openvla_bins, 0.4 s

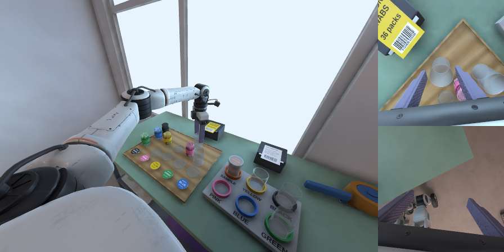R 462 303 -58, 0 86 51, 31 49 -82, 128. L 56 60 717, 0 86 51, 25 50 -83, 68. Base. Camera 502, 0 -86 -52

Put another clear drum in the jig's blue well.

128 128 128 128 128 128 255 128 129 128 128 128 128 100 128 128 128
